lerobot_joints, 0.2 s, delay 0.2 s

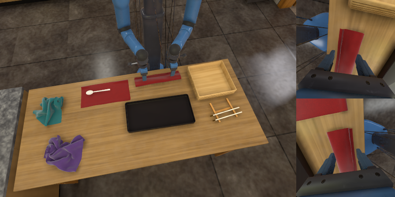R joints -15 -18 123 0 -104 -75, 312 -155 67, 0 0 -100, -100 0 0, 65. L joints -35 -12 117 0 -105 -56, 311 56 66, 1 0 -100, 100 -1 1, 65. Torso joints 759. Base. Camera 1021 -232 1121, -44 6 -90, 18 98 -2
{"right_j1.pos": -14.7, "right_j2.pos": -18.0, "right_j3.pos": 122.6, "right_j4.pos": 0.1, "right_j5.pos": -104.5, "right_j6.pos": -75.2, "right_grip.pos": 70, "left_j1.pos": -34.8, "left_j2.pos": -11.6, "left_j3.pos": 117.1, "left_j4.pos": -0.3, "left_j5.pos": -105.1, "left_j6.pos": -55.6, "left_grip.pos": 70, "t1.pos": 758.6, "forward.pos": 0.0, "left.pos": 0.0, "turn_left.pos": 0.0}

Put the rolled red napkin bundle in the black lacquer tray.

{"right_j1.pos": -17.5, "right_j2.pos": -16.1, "right_j3.pos": 119.8, "right_j4.pos": 0.1, "right_j5.pos": -103.6, "right_j6.pos": -72.4, "right_grip.pos": 70, "left_j1.pos": -34.9, "left_j2.pos": -9.6, "left_j3.pos": 114.1, "left_j4.pos": 0.0, "left_j5.pos": -104.5, "left_j6.pos": -55.5, "left_grip.pos": 70, "t1.pos": 758.6, "forward.pos": -0.1, "left.pos": -0.1, "turn_left.pos": 0.0}
